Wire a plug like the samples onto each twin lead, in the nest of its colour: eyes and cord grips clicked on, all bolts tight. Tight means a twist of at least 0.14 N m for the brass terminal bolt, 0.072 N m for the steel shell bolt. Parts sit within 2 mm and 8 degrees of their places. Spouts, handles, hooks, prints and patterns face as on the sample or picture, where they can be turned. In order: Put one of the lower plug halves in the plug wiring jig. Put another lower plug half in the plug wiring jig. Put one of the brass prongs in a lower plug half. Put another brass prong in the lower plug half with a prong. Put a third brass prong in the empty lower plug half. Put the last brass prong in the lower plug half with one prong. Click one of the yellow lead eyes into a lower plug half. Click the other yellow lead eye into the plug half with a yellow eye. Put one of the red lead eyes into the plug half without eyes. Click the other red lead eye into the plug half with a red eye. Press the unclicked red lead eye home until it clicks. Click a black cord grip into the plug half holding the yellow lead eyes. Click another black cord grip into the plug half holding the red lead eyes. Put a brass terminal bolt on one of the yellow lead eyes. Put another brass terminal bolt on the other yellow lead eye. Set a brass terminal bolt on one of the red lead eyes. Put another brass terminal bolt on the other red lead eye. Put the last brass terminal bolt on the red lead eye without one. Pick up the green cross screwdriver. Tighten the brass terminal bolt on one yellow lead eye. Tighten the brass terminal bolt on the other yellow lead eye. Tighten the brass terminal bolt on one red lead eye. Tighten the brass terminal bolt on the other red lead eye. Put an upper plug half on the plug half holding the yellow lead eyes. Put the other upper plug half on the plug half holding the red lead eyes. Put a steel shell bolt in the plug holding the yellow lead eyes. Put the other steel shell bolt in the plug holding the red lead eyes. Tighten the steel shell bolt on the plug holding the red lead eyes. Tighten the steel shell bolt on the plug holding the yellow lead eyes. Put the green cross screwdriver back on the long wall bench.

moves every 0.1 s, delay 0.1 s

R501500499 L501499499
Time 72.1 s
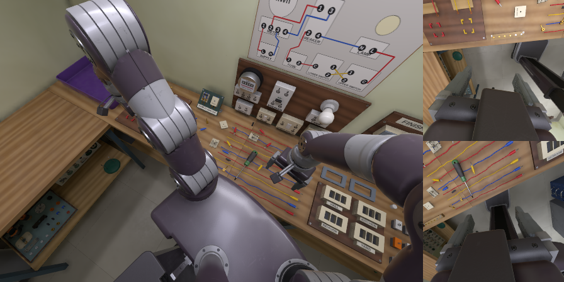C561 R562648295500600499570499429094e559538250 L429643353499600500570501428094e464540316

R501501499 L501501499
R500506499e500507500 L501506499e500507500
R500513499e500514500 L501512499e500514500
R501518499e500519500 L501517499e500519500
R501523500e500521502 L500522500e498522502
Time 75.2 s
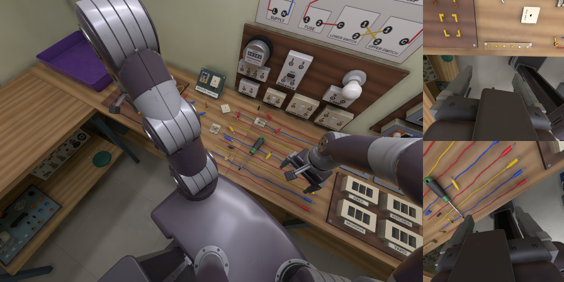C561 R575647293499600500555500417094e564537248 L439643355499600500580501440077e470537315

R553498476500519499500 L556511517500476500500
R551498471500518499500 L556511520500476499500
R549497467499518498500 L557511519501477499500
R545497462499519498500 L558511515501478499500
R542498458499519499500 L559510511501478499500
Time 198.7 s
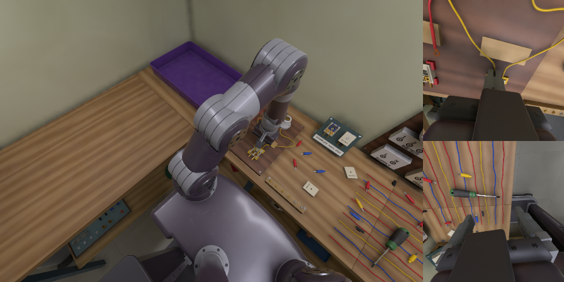C561 R648646228500600500438501421094e594545224 L558682344500600500573500432003e535561326

hold
hold
hold
hold
hold
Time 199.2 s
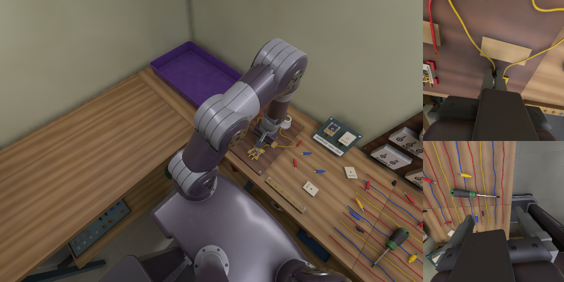C561 R648646228500600500438501421094e594545224 L558681344500600500573500432009e535561326

hold
L499494500
L498488500500502500500
L496487499500511500500
L495489498500520501529
L494492498500528501500
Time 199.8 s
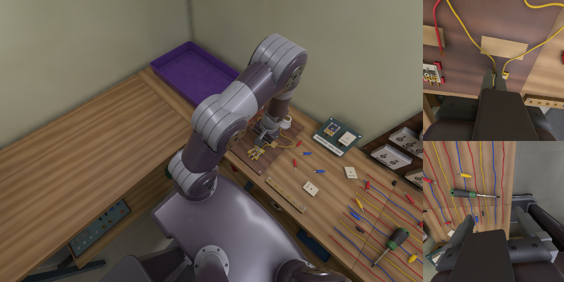C561 R648646228500600500438501421094e594545224 L557677344500600500565500424009e533558325

L492496497500533502500
L491499497499535502500
L492499497499535502500
L492499497499535502500
L492499497499534501500
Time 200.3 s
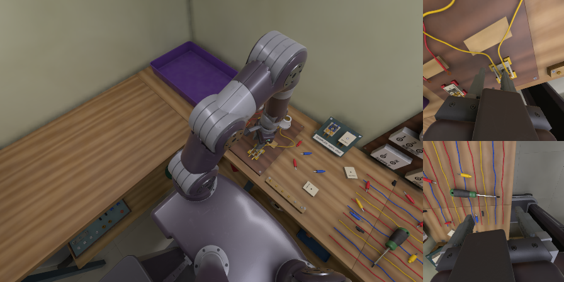C561 R648646228500600500438501421094e594545224 L554676343497600501506501400038e532556323

L492500498498530501500
L493501498499526501500
L494502498499521501500
L496503498499516501500
L497504499499510501500
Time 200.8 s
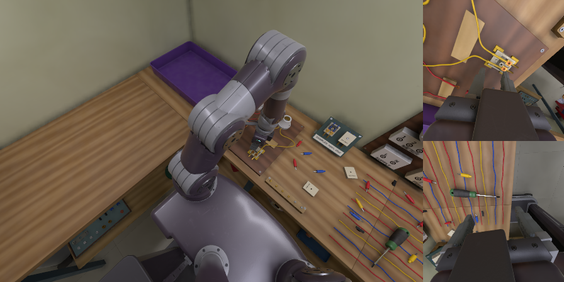C561 R648646228500600500438501421094e594545224 L550677342495600500457498410038e531556323

L498504500500506500500
hold
hold
hold
L500502498
L501505497500499500500
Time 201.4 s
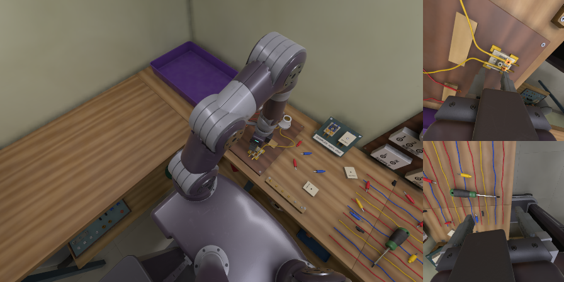C561 R648646228500600500438501421094e594545224 L550678342495600501450498413038e532557324

L500505498
L499504499
L500502499
hold
L501500499
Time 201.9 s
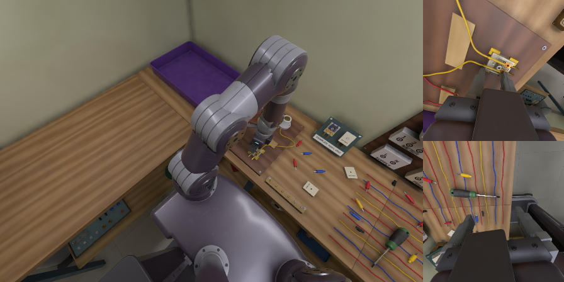C561 R648646228500600500438501421094e594545224 L551680341494600501451498413038e534559324

L501500498
hold
hold
L499501500501500499500
L499502500502500498500
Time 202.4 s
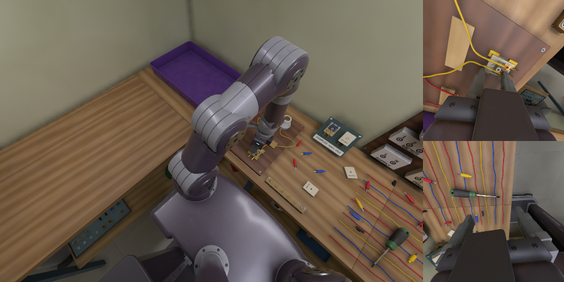C561 R648646228500600500438501421094e594545224 L551681340494600501451498413038e534559324

L499503499502500499500
L499505499502500499500
L499507500502500499500
L498510500
L498512500501500499500
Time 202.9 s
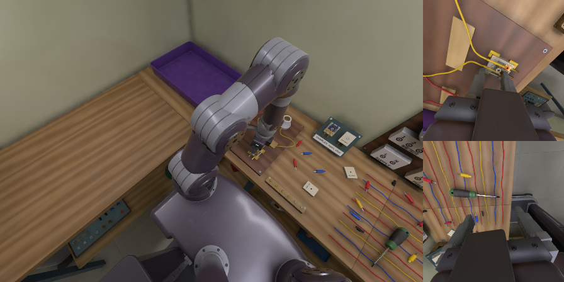C561 R649646229500600501438501421094e594545224 L552681341497600504451502413038e535559324

L498513500
hold
L498513500
hold
hold
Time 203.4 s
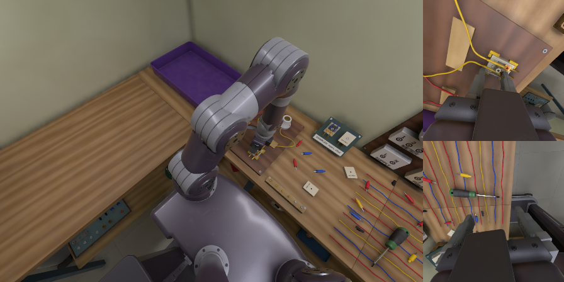C561 R649646229500600501438501421094e595545225 L552681341498600504450502413037e535559324

hold
L498507501501500501500
L498502501500500502500
L498499501500500501500
L498496501
L497491501
L497488501500498500496
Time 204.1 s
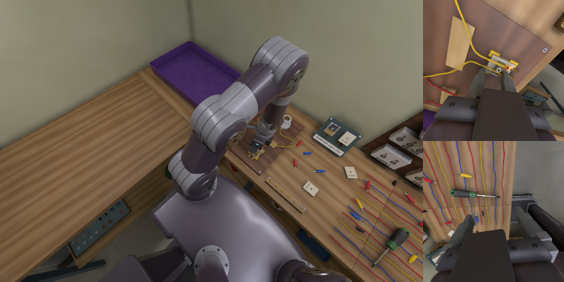C561 R648646228500600500438500421094e594545224 L551681340496600503450501413038e534559323

Re501501500 L499491501500489499500e499493501
L501496500501480499500
L503498499501473498500
L504499499500468498500
L503499498500466498500
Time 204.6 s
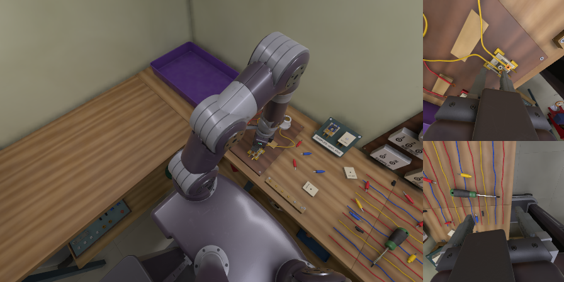C561 R648647228500600500438500421094e594546224 L552678340497600503476502403034e533556323

L503500498500466498500
L503500498500467498500
L503500498500468498500
L503499499500471498500
L503499499499475499500
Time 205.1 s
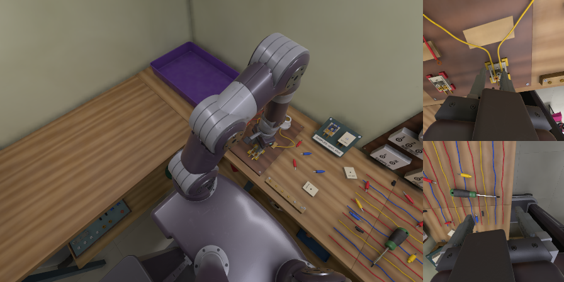C561 R648647228500600500438501421094e594546224 L554678340499600502539502408034e533557322

L502500499499480499500
L501500499500485499500
L500499499500490500500
L499499499500495500500
L499500500500498499500
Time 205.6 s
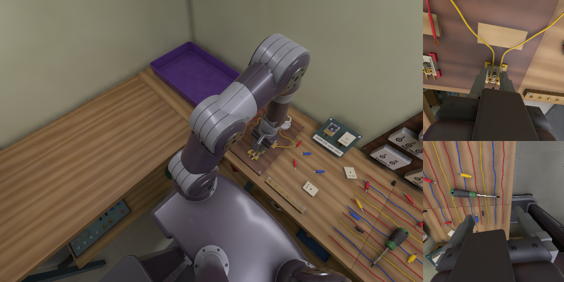C561 R648647228500600500438501421094e594546224 L555678339500600501569500427034e533557322

L499500500
L499500500500500500500
hold
hold
L499493500
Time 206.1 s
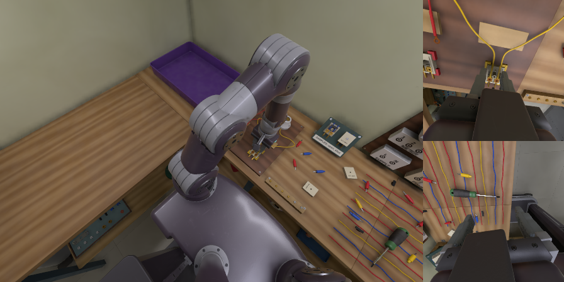C561 R648647228500600500438501421094e594546224 L555678339501600501570500429034e533557322

L499488503
L498491518
L498497535500500500482
L498500548
L498499554
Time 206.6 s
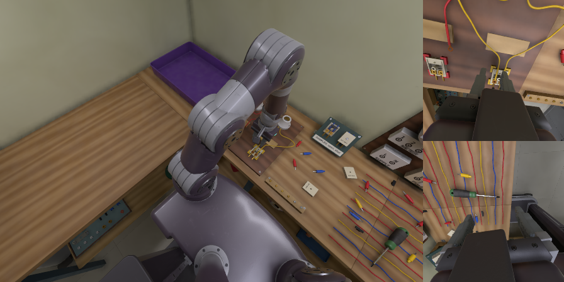C561 R648647229500600501438501421094e594546224 L555674347500600500570500428032e530556326

L497499551
L497499544
L497499535
L498500526
L499504514
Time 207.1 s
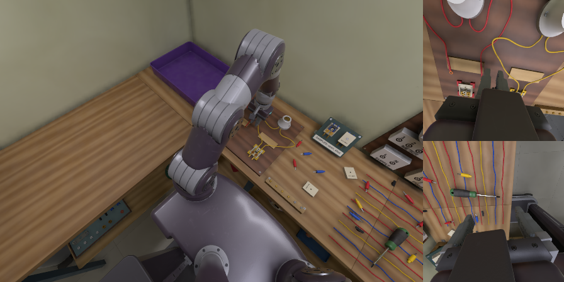C561 R648647228500600501438501421094e594546224 L554674372500600500570500428016e527563338

L499506504
L499504500
hold
hold
hold
